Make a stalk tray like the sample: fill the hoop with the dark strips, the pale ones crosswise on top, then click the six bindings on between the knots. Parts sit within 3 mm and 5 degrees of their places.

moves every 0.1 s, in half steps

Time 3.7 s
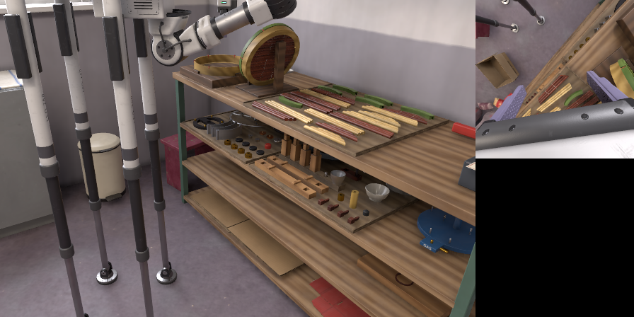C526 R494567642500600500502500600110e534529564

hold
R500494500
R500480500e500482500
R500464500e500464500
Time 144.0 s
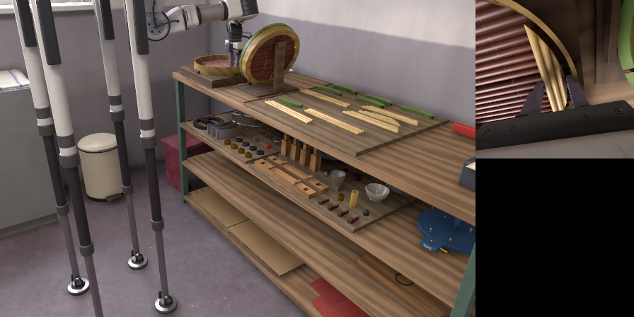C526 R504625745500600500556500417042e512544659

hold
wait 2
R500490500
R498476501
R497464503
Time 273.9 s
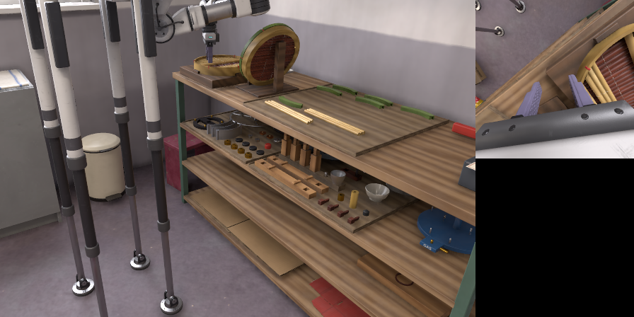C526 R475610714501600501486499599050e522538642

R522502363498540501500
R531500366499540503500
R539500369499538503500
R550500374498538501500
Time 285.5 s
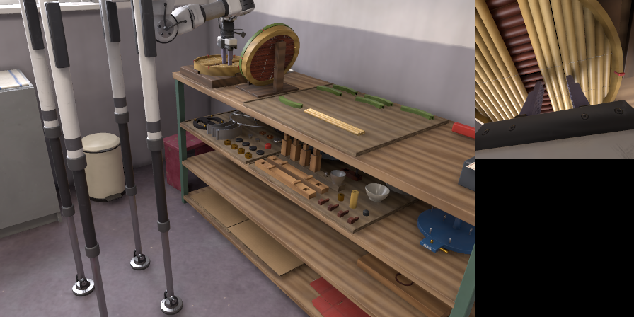C526 R494623759500600500556500417042e509541674

R500474500
R500456500
R500446494500500500508
R493444468
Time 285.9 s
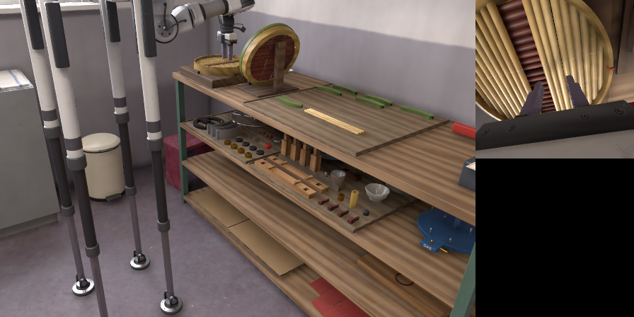C526 R494615759500600500556500417042e508537672

R484454435498498501500
R479464401498492501500
R478474377498488501500e544482397
R479480366500482500500e545492384
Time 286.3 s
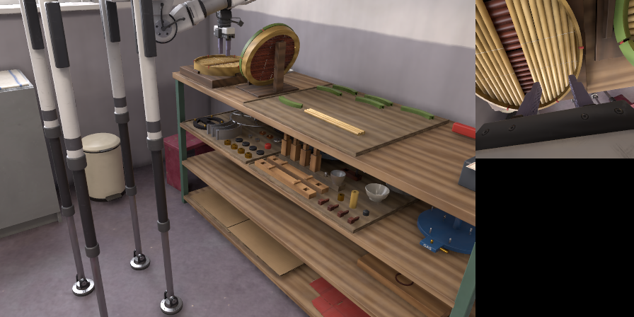C526 R491608745500600500559500419050e514529657

R482484362498476501500e539498380
R489484362498470501500e534510378
R492486360498468501500e527514370
R499486362498468501500e514506367
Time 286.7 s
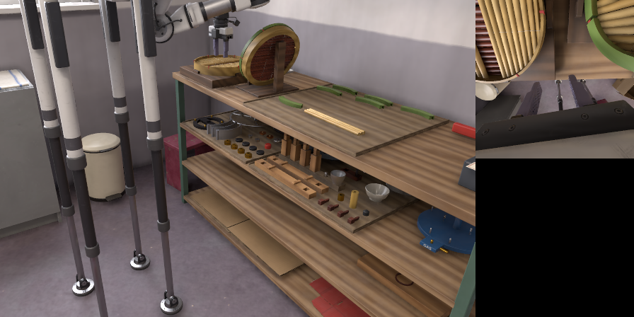C526 R488604714500600501574500433050e522530632

R503488360498468501500
R513488363498466501500
R519490362498466501500
R529492365498468501500
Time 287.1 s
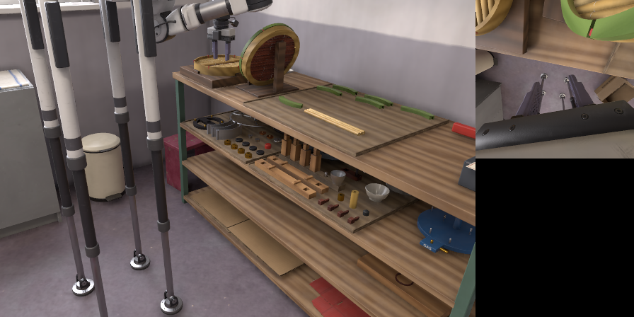C526 R490601687501600501587500451050e520530603

R536494366498468501500
R546496371499466503500
R556496373499466503500
R567498379500468500500e407526368
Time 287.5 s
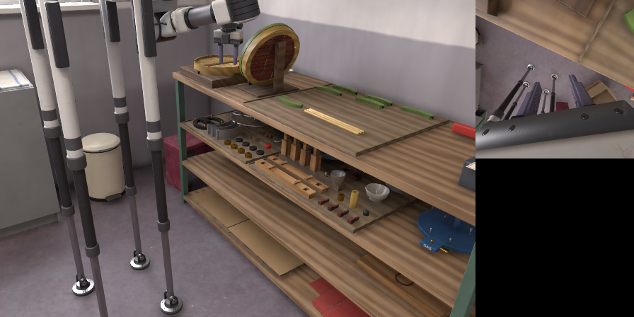C526 R498600660500600500596500472050e507536571

R576500385500468500500e404522388
R585502391500468500500
R592504397500466500500
R599506405499466498500
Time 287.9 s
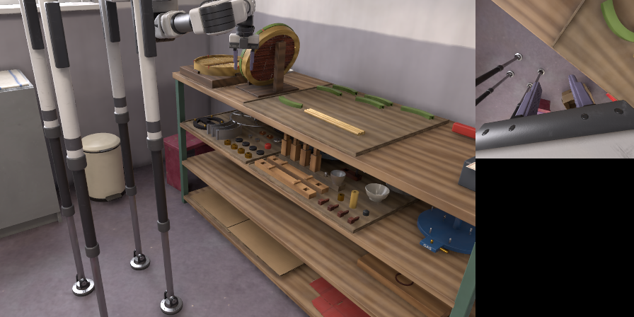C526 R514600638500600501600500494050e489542551

R606508411499468498500
R611510418497468499500
R618512423499468498500
R623514432499468498500
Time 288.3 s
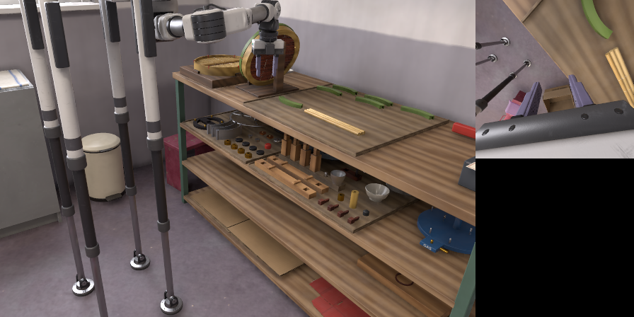C526 R536602621500600500599500517050e485547547

R626514438499468498500
R629516445499468498500
R628520449499468498500
R631528457499468498500
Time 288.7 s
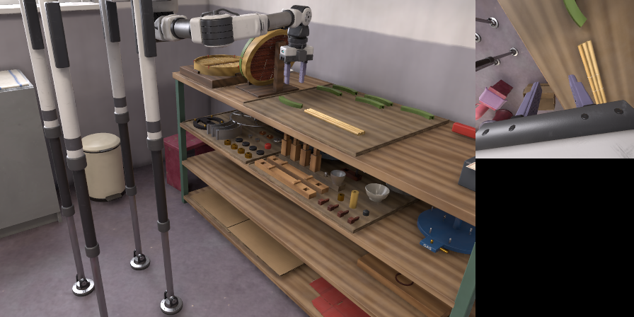C526 R561605608499600500592500538050e492550552

R631534461499470498500
R629546466499476498500
R620558472499482498500
R596570480
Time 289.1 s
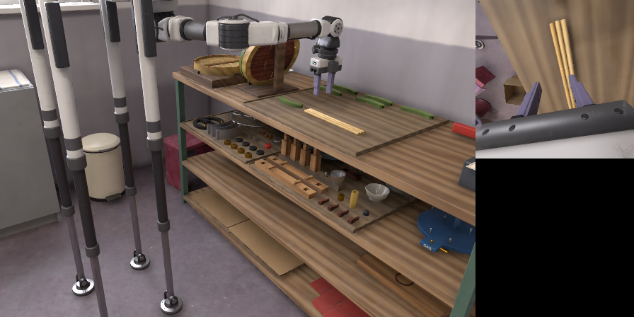C526 R586614601499600500584501554050e505555564

R566574488498494496500
R537564496
R517546499
R505524502
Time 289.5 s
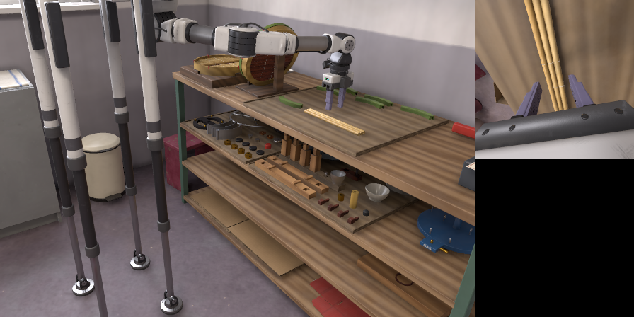C526 R595625599499600500583501556050e510561571

R501510502
hold
hold
hold
R498516494500504500500
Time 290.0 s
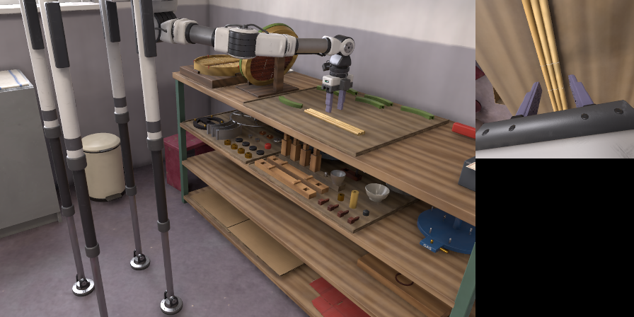C526 R595628599500600500583500556050e510562571

R496530491502506499500
R497542493
R498540496500502500500
R500536500
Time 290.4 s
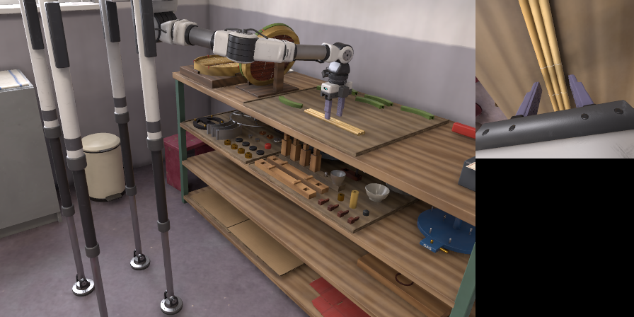C526 R594635598500600500584500554050e509565570

R500524500
R500512500
R500504500
hold
R500500500500500500479
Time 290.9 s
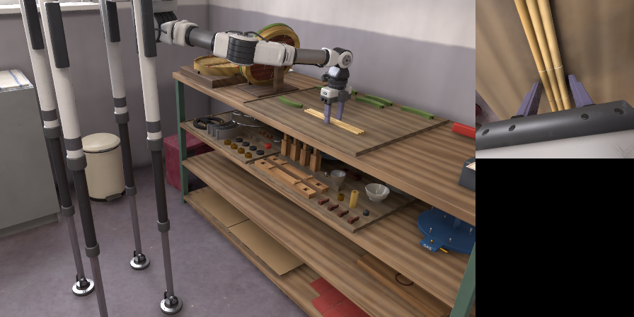C526 R594638598500600500585500553050e509567571

hold
R500500500
hold
hold
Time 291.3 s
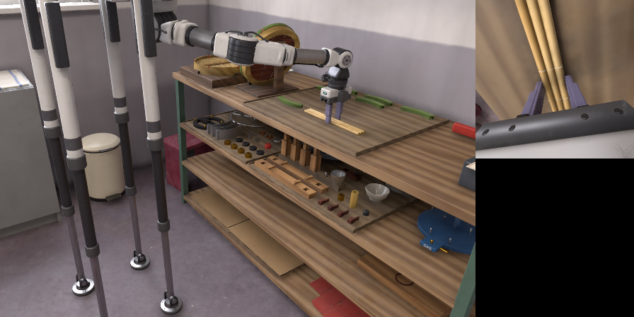C526 R594638598500600500585500553038e509567571

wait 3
R500488500
R500474500
R500452500
R498438501
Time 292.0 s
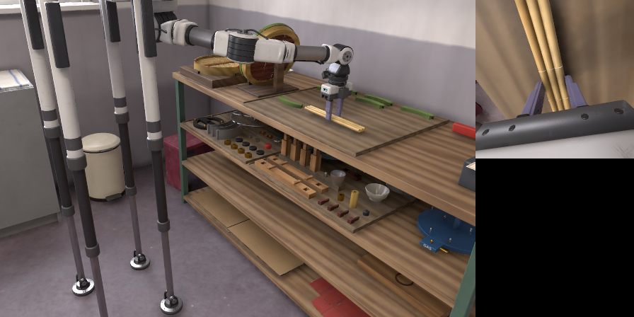C526 R594633598500600500585500553038e509565570

R486424503
R468422507
R435424516
R404434524501500502500e447472440
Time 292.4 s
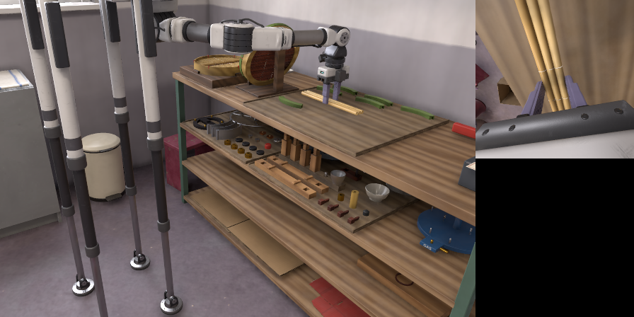C526 R588618600501600500585499553038e505556564

R381452532
R373468539
R371484544
R371492549
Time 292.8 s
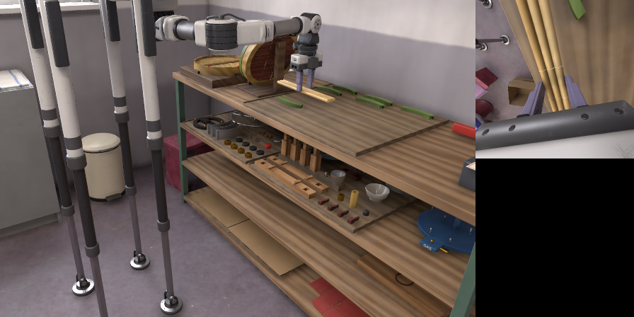C526 R567610606501600500585499553038e492553552

R373498554
R377500559499500503500
R380502565
R381502568
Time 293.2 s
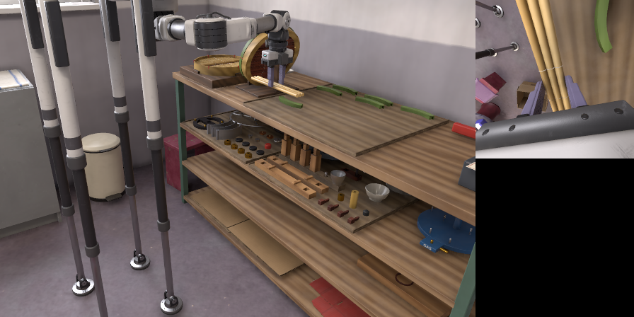C526 R539610619501600499585500553038e485551547

R386502575
R391500582e524504516
R396500588
R400502593
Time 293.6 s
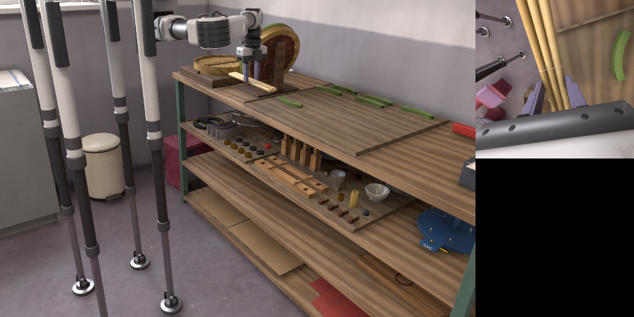C526 R517610635501600500585499553038e489551550

R407502599
R413500605
R423500612501500502500
R429500616501502502500
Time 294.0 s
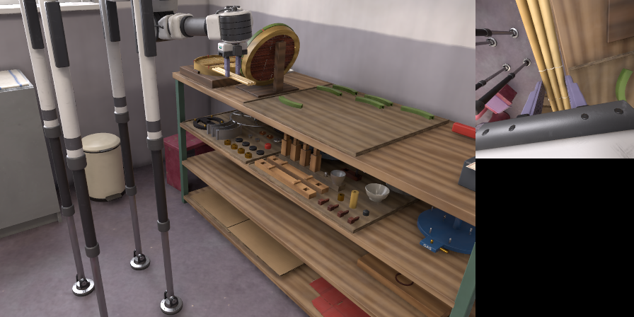C526 R501610653501600500585500553038e506548567

R437500619501512502500
R444500622501526502500
R453500627502544499500e559492664
R461500631502558499500
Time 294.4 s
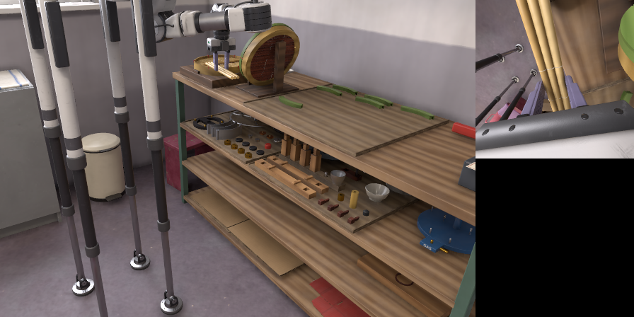C526 R488610681500600499592500538038e522545598

R470498633502566499500
R478498635500568500500
R484498634502568499500
R491500636502568499500
